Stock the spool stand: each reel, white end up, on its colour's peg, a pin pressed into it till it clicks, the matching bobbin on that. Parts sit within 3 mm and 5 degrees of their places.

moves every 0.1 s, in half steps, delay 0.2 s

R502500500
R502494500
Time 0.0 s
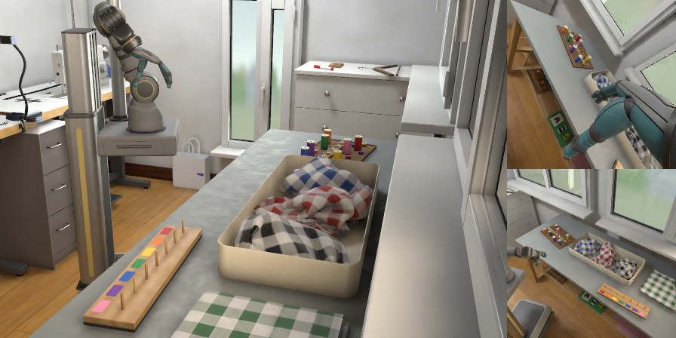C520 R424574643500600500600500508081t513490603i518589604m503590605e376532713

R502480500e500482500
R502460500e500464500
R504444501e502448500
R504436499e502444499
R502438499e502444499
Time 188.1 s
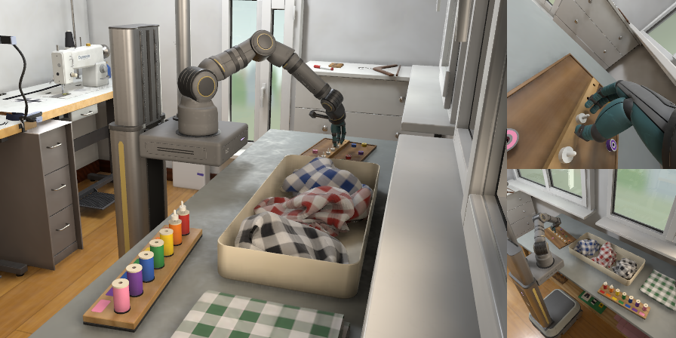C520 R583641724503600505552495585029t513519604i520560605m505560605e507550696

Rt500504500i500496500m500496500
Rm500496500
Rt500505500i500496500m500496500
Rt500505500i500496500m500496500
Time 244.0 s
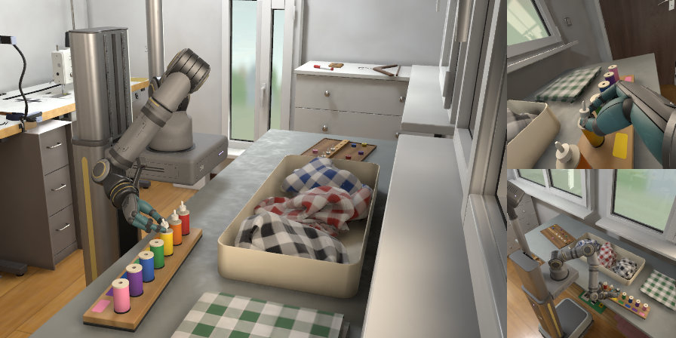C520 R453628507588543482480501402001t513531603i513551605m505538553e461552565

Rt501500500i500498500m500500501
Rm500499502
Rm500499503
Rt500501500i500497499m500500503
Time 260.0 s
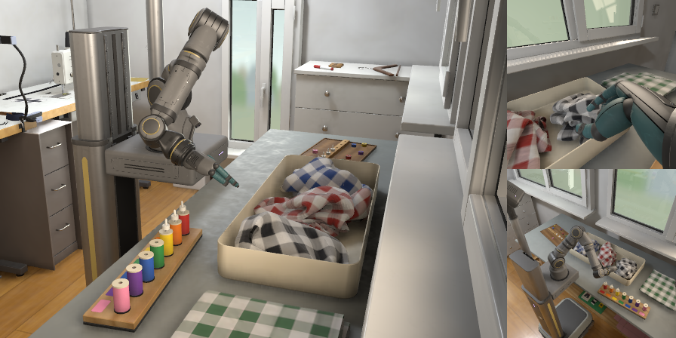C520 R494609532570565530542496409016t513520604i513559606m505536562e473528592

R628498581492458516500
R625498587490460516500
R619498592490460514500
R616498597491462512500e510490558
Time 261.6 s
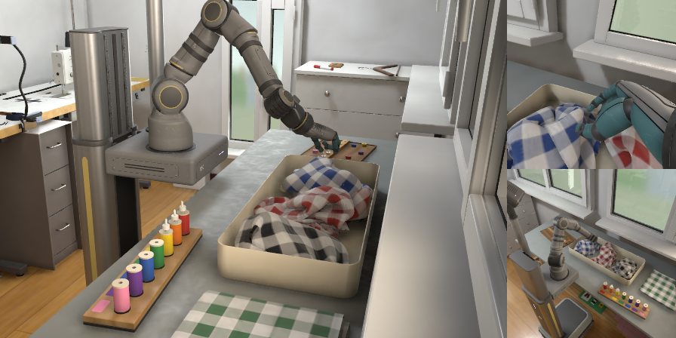C520 R556610605522581554593498464016t513520604i513559606m505536562e477522625

R534500643502478500500
R532498644502478500500
R532498644502478500500
R532500644502478500500e508516543
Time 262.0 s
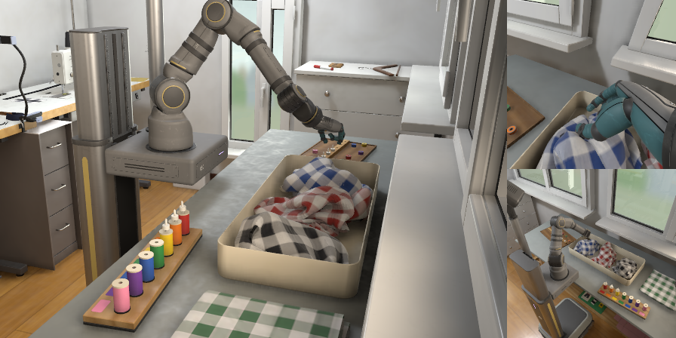C520 R562610629514581557597499477016t513520604i513559606m505536562e476522631

R532500644502480500500
R532500644502482500500
R532498646502482500500
R532500644502482500500
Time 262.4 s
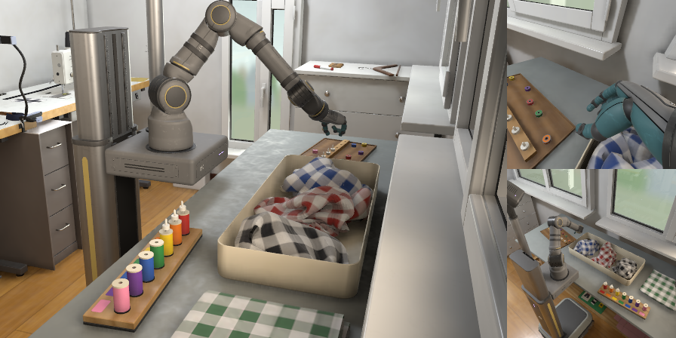C520 R567610653507580559599500489016t513520604i513559606m505536562e478525638

R532500644502482499500
R532502644504484499500
R530512644504486499500e524550551
R529526639504488501500
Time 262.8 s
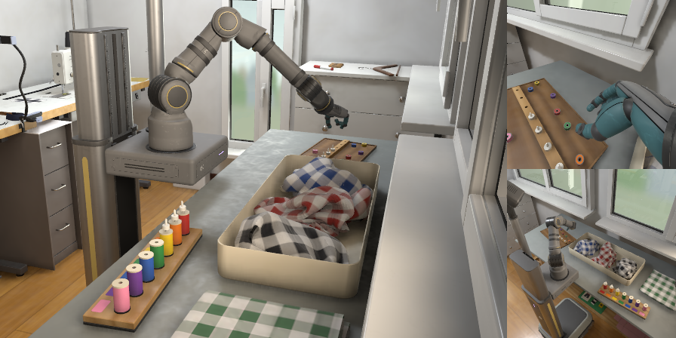C520 R572610677501580560600500499016t513520604i513559606m505536562e481530644

R525550632504488501500
R521572621506490501500
R515596598506490500500
R509610579506492500500
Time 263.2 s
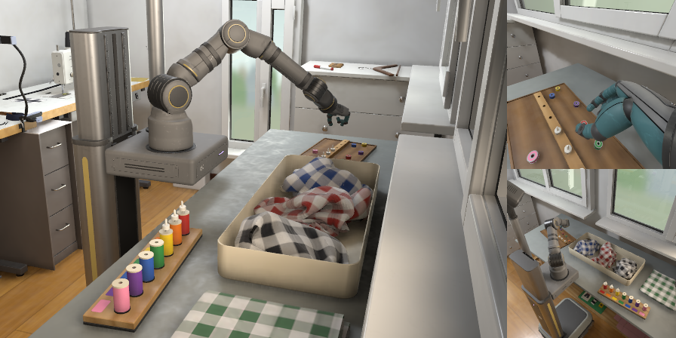C520 R576617699496579562600501506016t513520604i513559606m505536562e486541653

R505606553
R502590532504498499500
R500558515e514550512
hold
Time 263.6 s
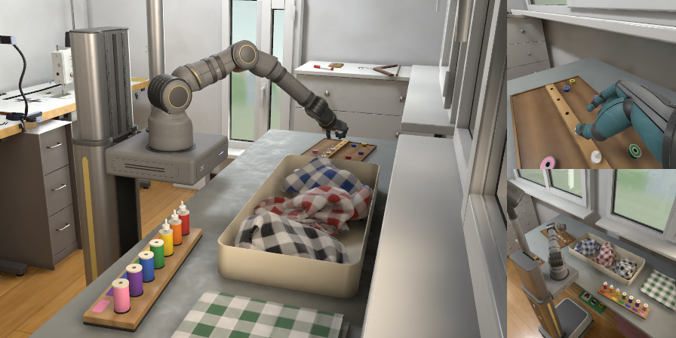C520 R577634711493577563600501510016t513520604i513559606m505536562e492556656

hold
hold
hold
hold
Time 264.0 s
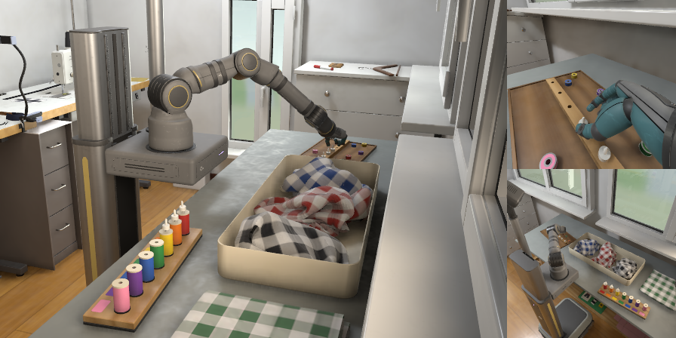C520 R577638711493577564600500510016t513520604i513559606m505536562e493559657

hold
R499498498
hold
hold
R499498498
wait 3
R500506500
R500514502
R499520504
R499520504
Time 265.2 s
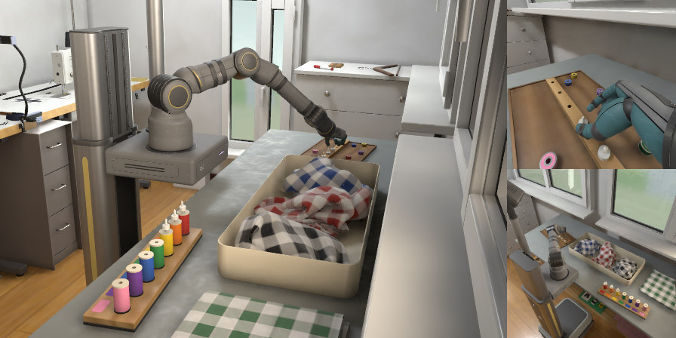C520 R577638711493577564600500510016t513520604i513559606m505536562e493560657

R500516502
R500514500
R500510498
hold
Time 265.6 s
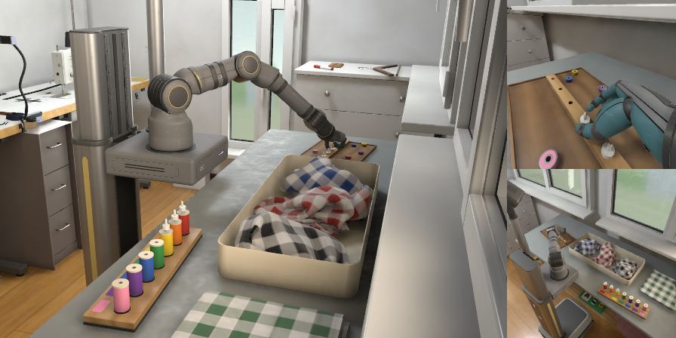C520 R577641712493577564600500510016t513520604i513559606m505536562e493562657

hold
hold
Rt500502500i500496500
Rt500505500i500494500
R499500498i500493500
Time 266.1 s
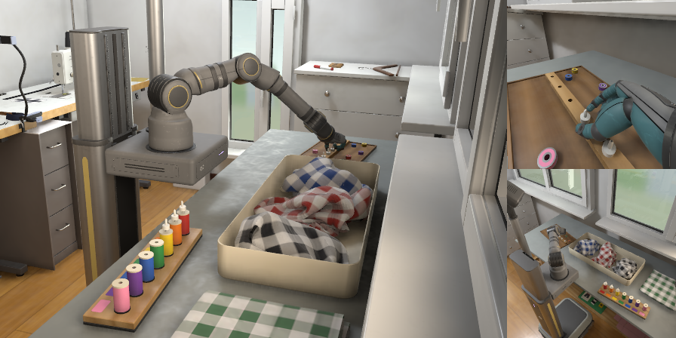C520 R577642712493577564600500510016t513520604i513559606m505536562e494563657

Rt499504500i500493499
Rt499504500i500493499
Ri500498499
Rt500504500
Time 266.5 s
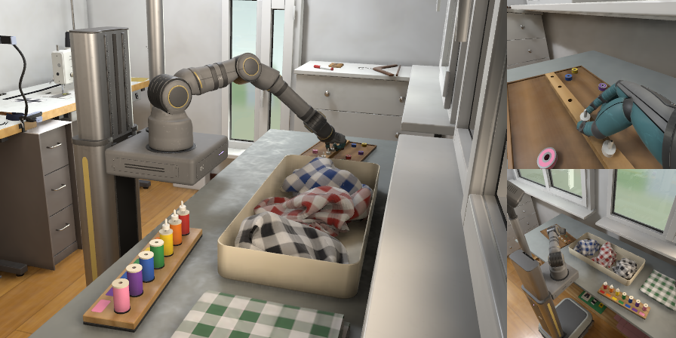C520 R577642712494577564600500510008t513525604i513554606m505536562e494563657

Rt500503499i501494498
Rt500506498i501490498m500500498
R500500500t500507497i501489497m500500497
Ri502489497
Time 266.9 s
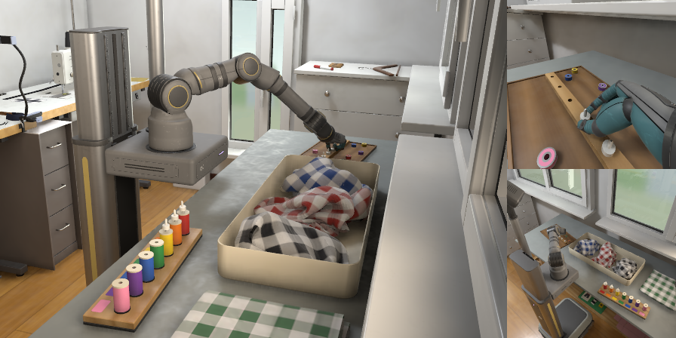C520 R577642712494577564600500510007t513526605i513554605m505537562e494563657

Rt500509497i502488496m500500497
Rt500511497i502488496
Rt500512497i502487496m500500497
hold
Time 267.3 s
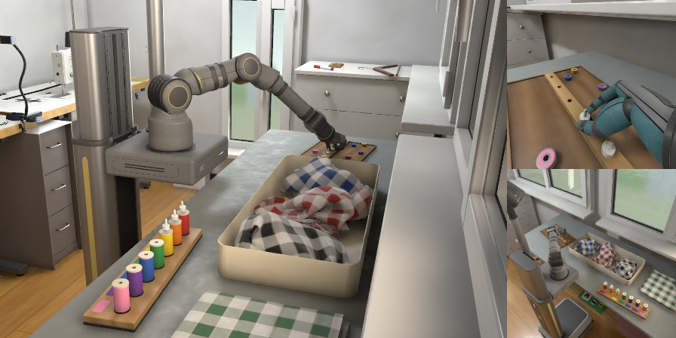C520 R577642712494577564600500509007t513525604i513552606m505537559e494563657

hold
Ri502486495m500500498
hold
hold
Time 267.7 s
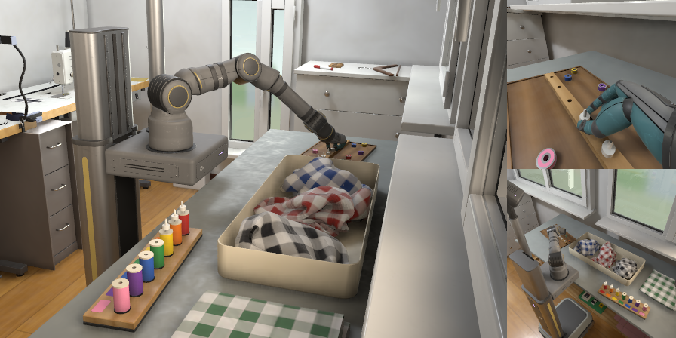C520 R577642712494577564600500509007t513525605i513552606m505537556e494563657

Rm500500498
hold
R498498500
R498494500
R498486500
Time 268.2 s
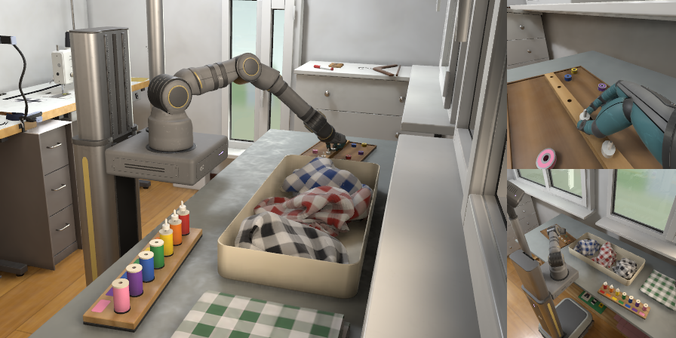C520 R577642712494577564600500509007t513525605i513552606m505537554e494563657

R498480500
R498472500t500513496i502488496m500501499
R499474498t500508498i501493498
R499478498t501505499i501496499m500501500
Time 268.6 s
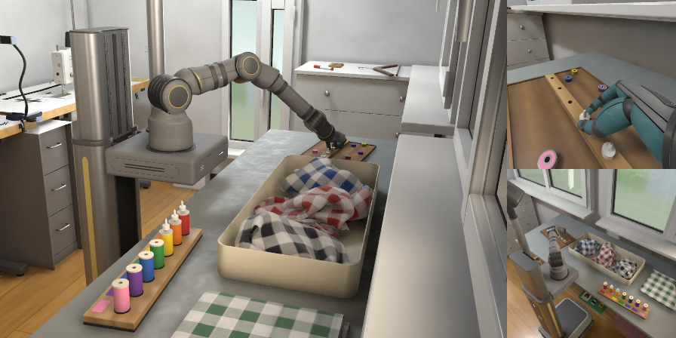C520 R577640712494577564600500510005t513526604i513549605m505537553e493561657

Rm500500502
Ri501495499
R500498498
hold
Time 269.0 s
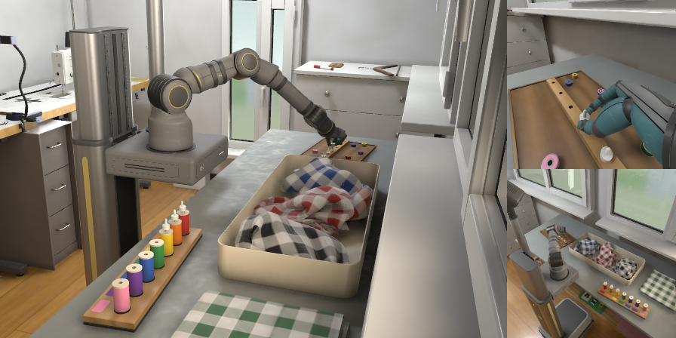C520 R577637712494577564600500510006t513526605i514550605m505538554e493559657

hold
R499474496500502500500
R498448493
R495418486498504500500
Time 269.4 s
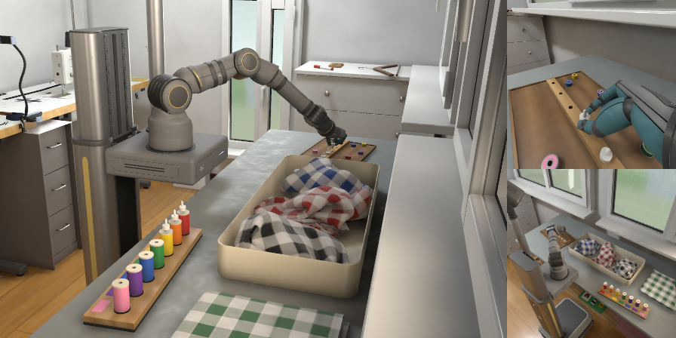C520 R577637712493577564600500510006t513526605i514550605m505538554e493559657

R491404477498506500500
R487400462498510500500
R483404446498510500500
R476418430498510500500e456420477
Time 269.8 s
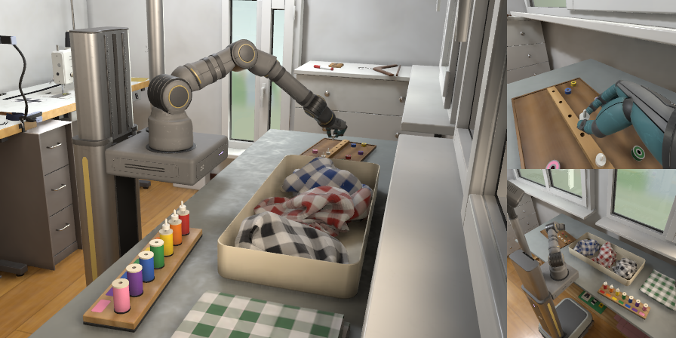C520 R576625710495577564600500507006t513526605i514550605m505538554e488547656

R473434417498508500500t501506498i501493498
R470452406500510502500t501508498i501492497
R467466399500510502500t501509498i501491497m500500499
R467480395498510501500t500510497i501490496
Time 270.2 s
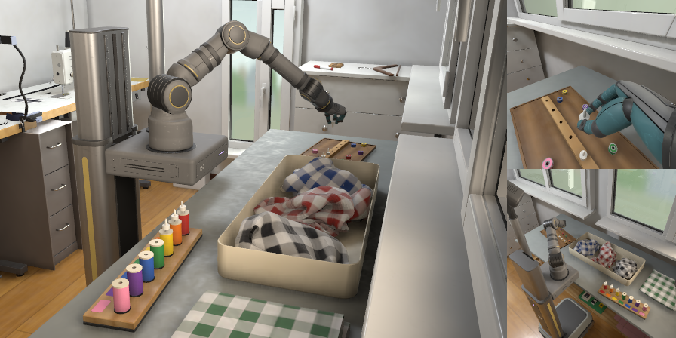C520 R573612699500578563600499501006t514526604i514550605m505538554e481535651

R467488393498508500500t501512496i502489496
R467496393498508500500m500500499
R467498393498508500500t501510497i502491497
R467498399498508501500t501508498i501492498
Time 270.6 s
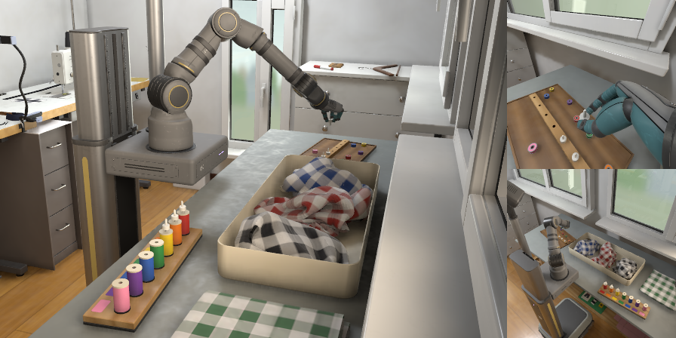C520 R568608682503578562600500496005t514526604i514549605m505538554e477527644

R472498413498508501500t500505499i500495499
R480500441m500500501
R489500468t500505499m500500502
hold
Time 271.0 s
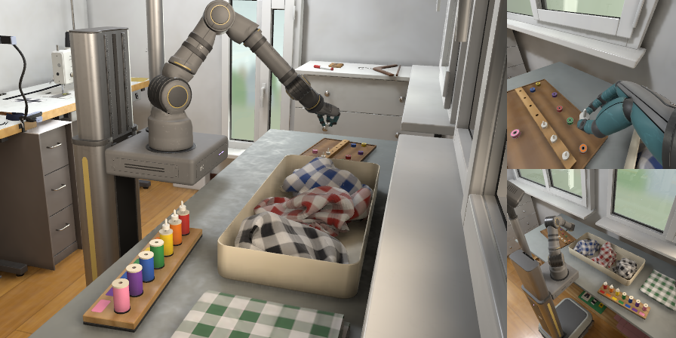C520 R563608666506579561600500491006t514526604i513550606m506538553e474523639

hold
hold
R494500466500502500500
R488500431500504500500e495494488
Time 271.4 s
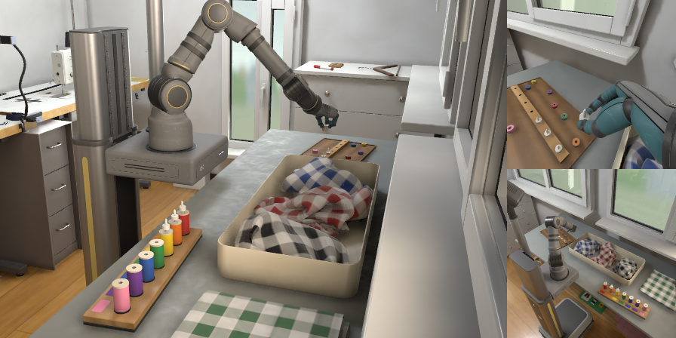C520 R562608664506579561600500490006t514525605i513550606m506538555e473523638

R481500394500508500500
R479498379500510500500
R477500370500512500500
R475500368500512500500
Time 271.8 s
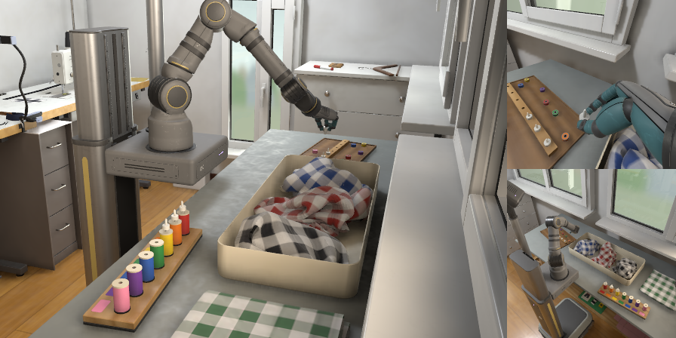C520 R560608651508579561599500487006t514525605i513550606m506538555e472521635

R474500366500514500500
R473500368500516500500
R473500368500518500500
R473500368502518500500
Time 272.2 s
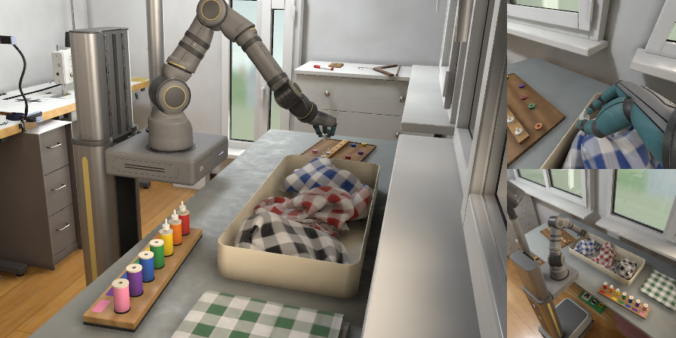C520 R556609629513579560598500479006t514525605i513550606m506538555e472520629

R471500367500518500500e515506473
R467500366500520500500
R465500370500520500500
R460500370500522500500
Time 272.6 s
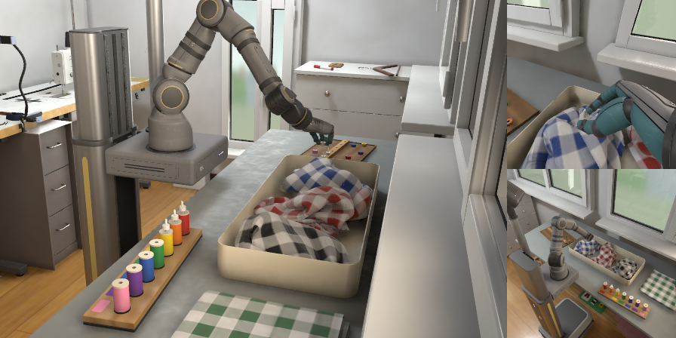C520 R552609608519579558595499469006t514525605i513550606m506538555e474521625

R457500374500522500500
R453500375500522500500
R448500378500522500500e515512465
R444502377500524500500e515514465
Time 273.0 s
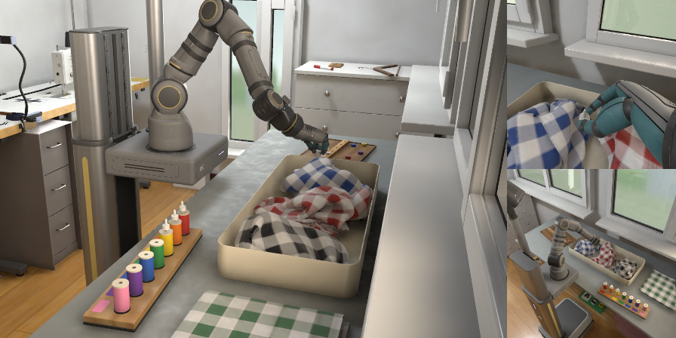C520 R545609587527579556591499458006t514525605i513550606m506538555e476522619

R439502380500526500500e514514462
R434502383500526500500e510514459
R430500386500526500500e507514456
R425500388500526500500e505514456
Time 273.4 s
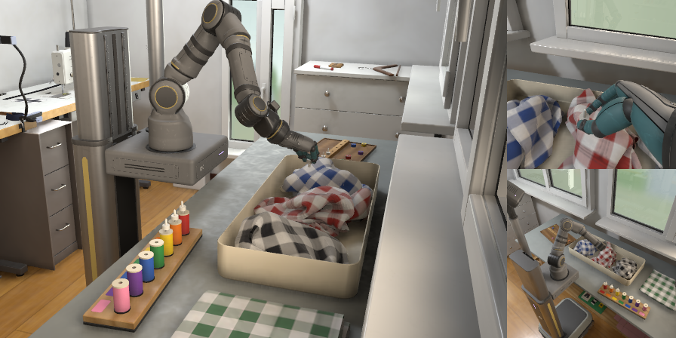C520 R536609567534578552584499446006t514525605i513550606m506538555e479524612

R419500393500528500500e503514455
R415500396500530500500
R409502401500532500500
R406502404500534500500
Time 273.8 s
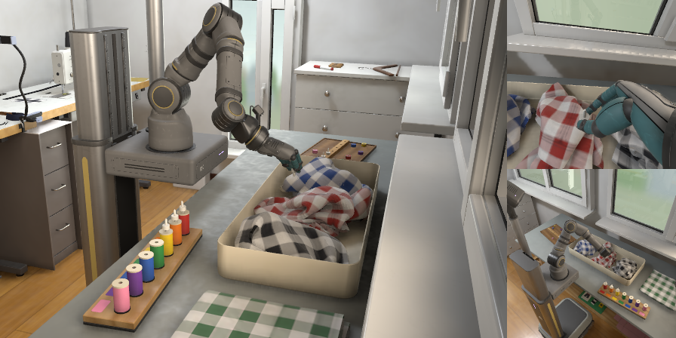C520 R524609549542578546575499433006t514525605i513550606m506538555e479527605

R403502408500536500500
R400502413500536500500
R395500418500538500500e487512460
R392500421500540500500e487514462
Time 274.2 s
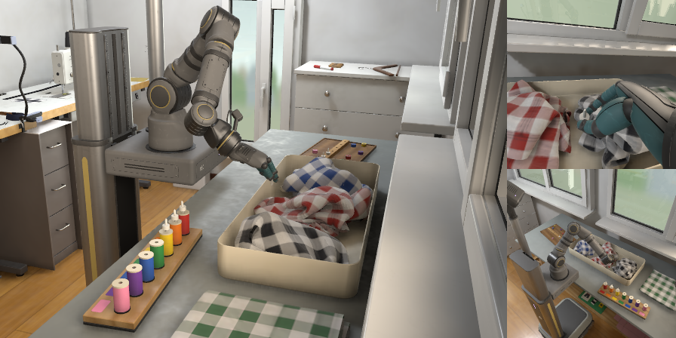C520 R508609533550578537560499420006t514525605i513550606m506538555e477528597

R389502425500542500500e487514462
R388502427500542500500
R387502431500544500500
R387502431500544498500
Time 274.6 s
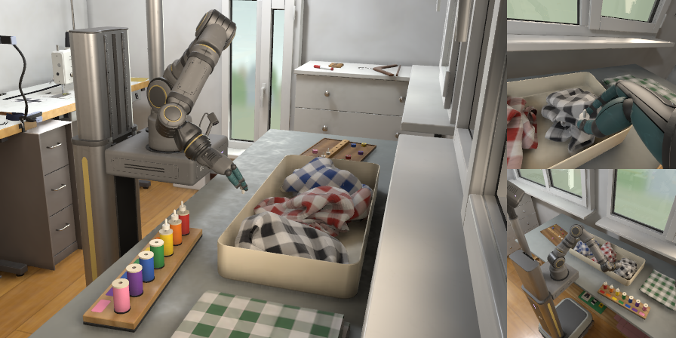C520 R490609520558578525540499409006t514525605i513550606m506538555e475531591

R387502431500546498500
R388502429500548498500
R390508429500550500500e483524461
R391516432500550500500e485530459
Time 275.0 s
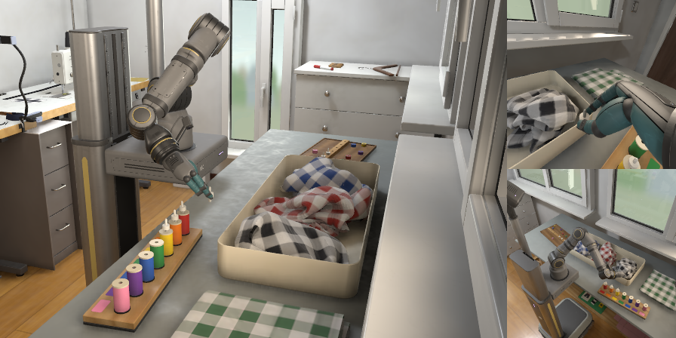C520 R472610508563577510516500401006t514526605i513550606m506538555e471533584

R396534437500550500500i501493497
R407552444498548500500t500507498i501492497
R432564458498534500500t500509498i501491497m500500499
R457568473t500510497i501490497
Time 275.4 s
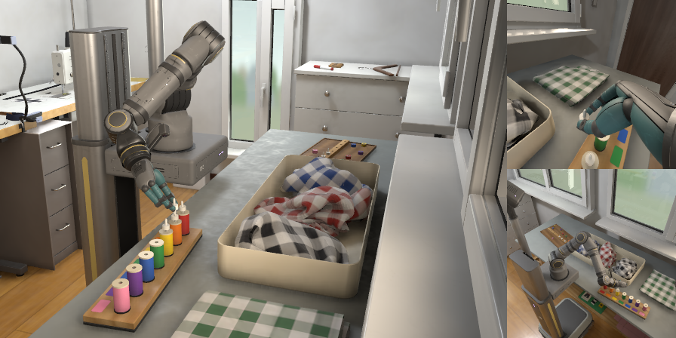C520 R455614497564577492488500401006t514525605i513549605m506538555e469538577

R481550487500508500500t501512497i502489496m500500498
Rt500507498i501493497
Rt500505499i501495498
Rm500500501
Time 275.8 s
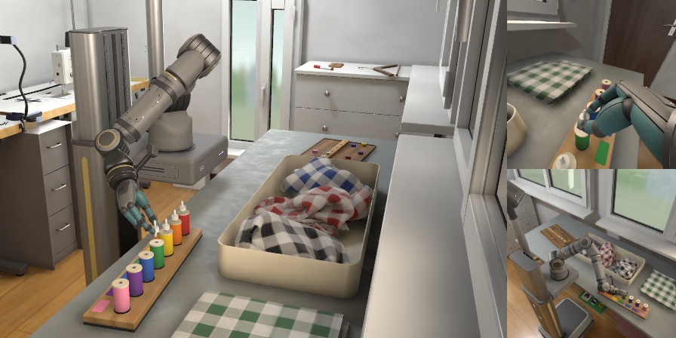C520 R449623493563576487480500402005t513526605i513549605m506538553e467544571

Rm500500502
hold
hold
hold
R503498503
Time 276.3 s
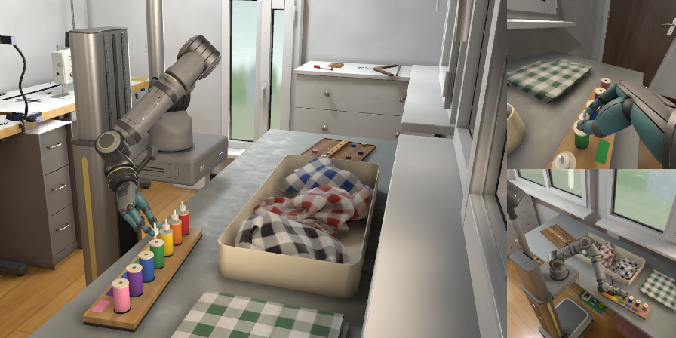C520 R449623493563577487480500402006t513525605i513549605m506538555e467544571

hold
hold
R502500500
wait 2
R502506499502500500500t501509497i501492497
R502510499504500501500t501510497i501491497m500500499
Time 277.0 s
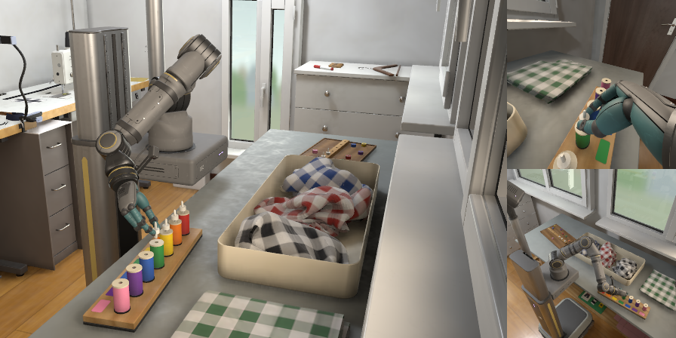C520 R450623493563577487480500402006t513525605i513549605m506538555e467544572

R503512497t501510497
R502510499
R502508499i502490497m500500499
R502504500
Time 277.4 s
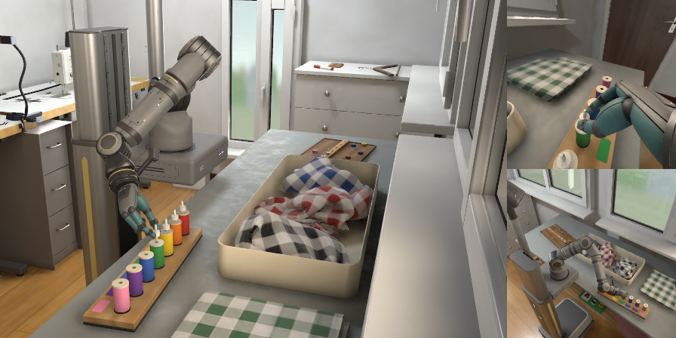C520 R450625493563577488480501402005t513526604i513549605m506538554e467545571

hold
hold
R502502500
R502504500
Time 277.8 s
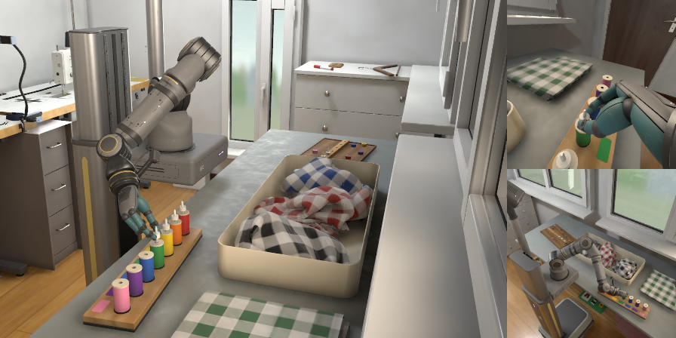C520 R450626493563577488480501402005t513526604i514549605m506538553e467545571

R502506500
R502506500
R501508502
R502510500t501511497i501489496
R502510500t501513496i501487495
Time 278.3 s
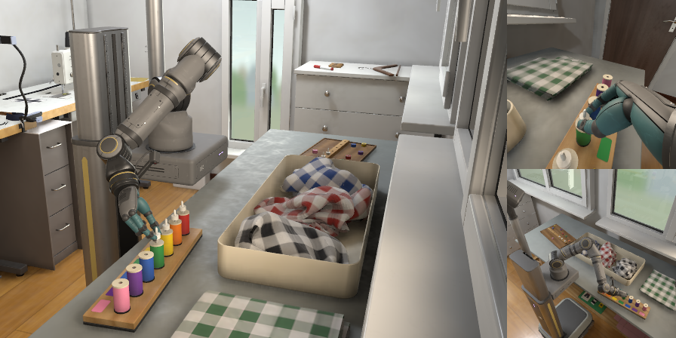C520 R450626493563577488480501402005t514526604i514549605m506538553e467546571

R502510500t501515495i502485494
Rt501517494i503483493
Rt500518494i503481492
Rt500520493i504479491
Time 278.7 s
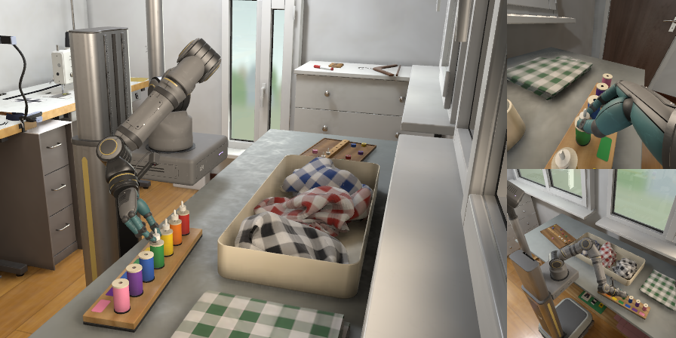C520 R450627493563577488479501402004t515526604i513549605m506538553e467546570

Ri503479490
Rt501521492
R502504500
Rt501511497i501489496
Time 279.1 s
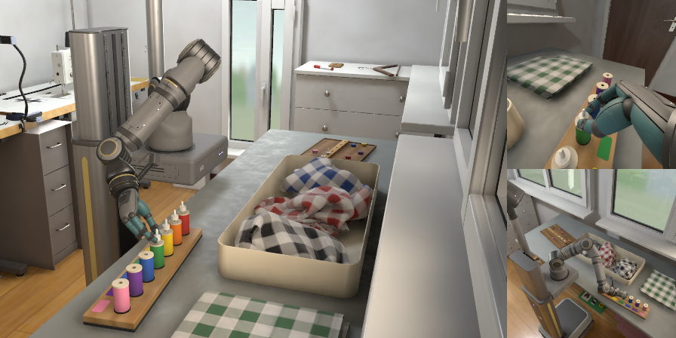C520 R450627493563577488479501402004t514526604i515548605m506538553e467547570

R502500500t501500500i500500501
R502498500t500499500i500501500
Rt500498500i500501500
Rt500498500i500501499
